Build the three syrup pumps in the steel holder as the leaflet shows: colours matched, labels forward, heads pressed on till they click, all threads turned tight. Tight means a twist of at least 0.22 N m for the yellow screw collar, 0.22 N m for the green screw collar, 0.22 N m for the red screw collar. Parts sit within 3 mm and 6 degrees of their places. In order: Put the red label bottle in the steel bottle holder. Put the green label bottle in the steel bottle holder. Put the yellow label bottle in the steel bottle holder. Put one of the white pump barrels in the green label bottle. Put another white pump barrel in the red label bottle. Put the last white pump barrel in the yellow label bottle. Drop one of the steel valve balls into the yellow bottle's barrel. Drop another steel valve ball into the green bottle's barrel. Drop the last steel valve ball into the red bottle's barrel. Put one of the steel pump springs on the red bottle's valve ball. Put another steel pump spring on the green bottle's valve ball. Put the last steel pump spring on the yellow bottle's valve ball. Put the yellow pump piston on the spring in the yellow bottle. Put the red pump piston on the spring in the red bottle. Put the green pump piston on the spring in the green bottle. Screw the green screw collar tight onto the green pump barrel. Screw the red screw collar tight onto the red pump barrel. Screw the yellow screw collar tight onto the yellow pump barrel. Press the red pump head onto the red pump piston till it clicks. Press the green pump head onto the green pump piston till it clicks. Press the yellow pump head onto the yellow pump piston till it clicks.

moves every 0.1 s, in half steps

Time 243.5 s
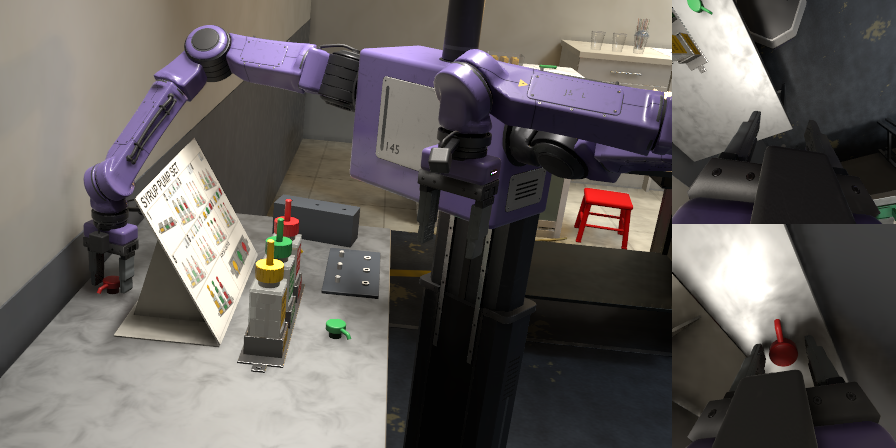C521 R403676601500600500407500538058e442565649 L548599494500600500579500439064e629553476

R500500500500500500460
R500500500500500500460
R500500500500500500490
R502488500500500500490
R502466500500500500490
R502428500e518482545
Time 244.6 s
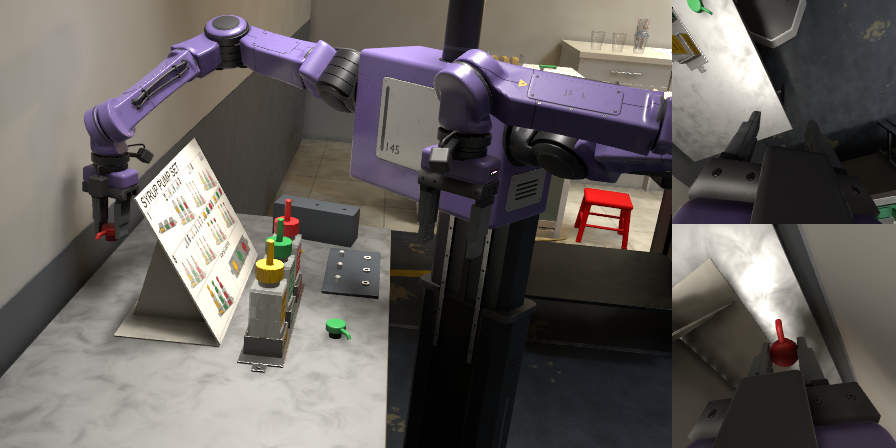C521 R403644601499600499408500538036e449560664 L548599494500600500579500439064e629553476

R512318497
R519318490
R536324479502496500500
R555332465502490500500
R578352447502464500500e501458488
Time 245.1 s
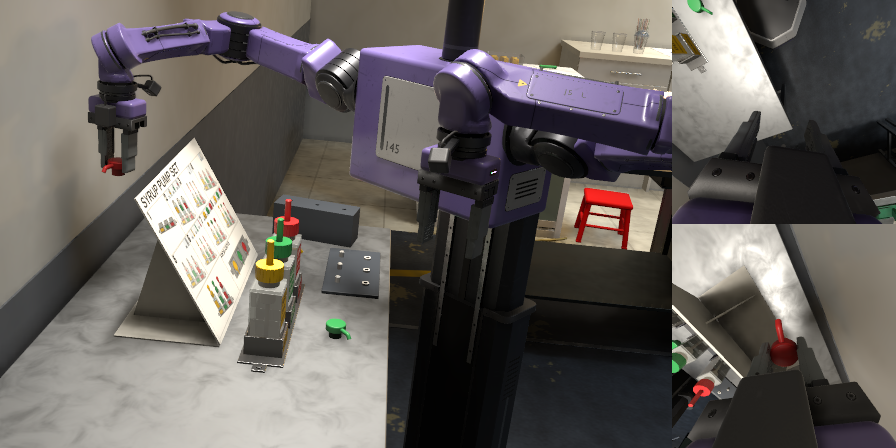C521 R409610597499600499407499536036e453558670 L548599494500600500579500439064e629553476

R599380432502424498500e496454478
R618414416502388498500e491454467
R629448405502366498500
R636478399500356498500
R640502396500352498500
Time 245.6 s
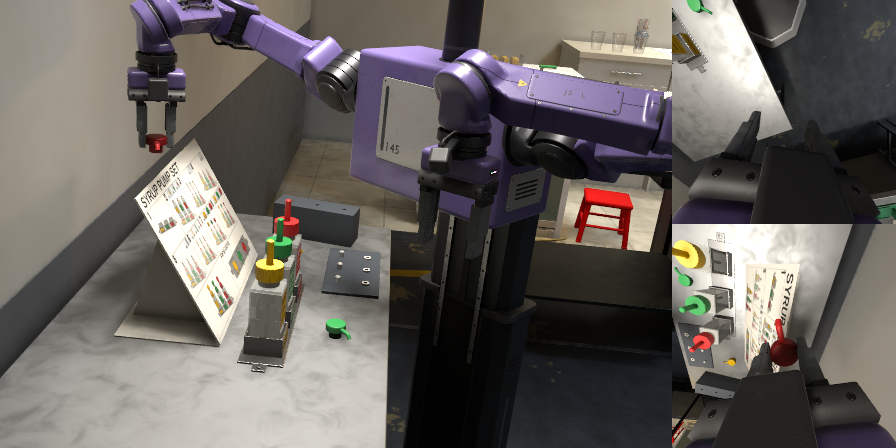C521 R431596581499600500407499462036e452548663 L548599494500600500579500439064e629553476

R640526400500352498500
R639546404500352498500
R631568413500352498500
R624588424500354498500
R606596441498368498500
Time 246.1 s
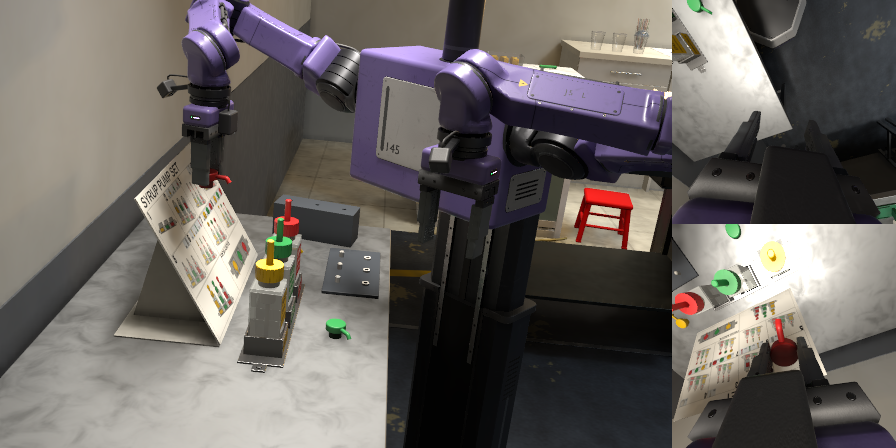C521 R456607564499600501479501402036e447542648 L548599494500600500579500439064e629553476

R581590463498392498500e473532442
R553568480498424498500
R529540492498456498500
R514520497
hold
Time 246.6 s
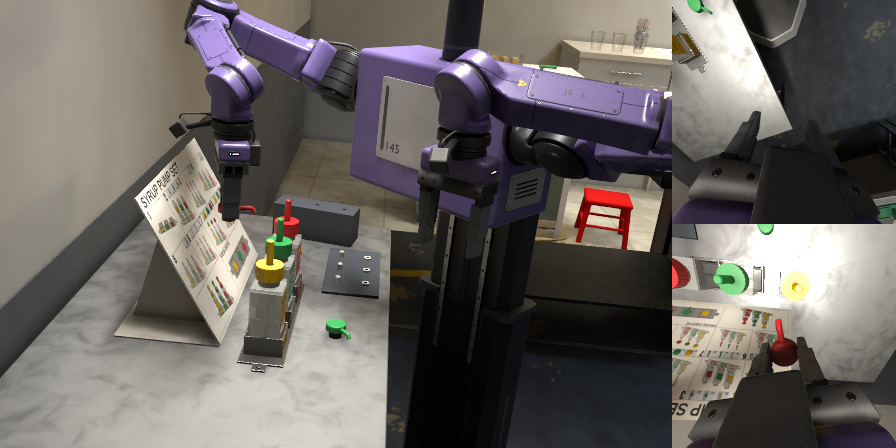C521 R465617560499600500521500402036e444546640 L547599494500600500579500439064e629553476

hold
hold
hold
B499500499
B491500490
B477501474
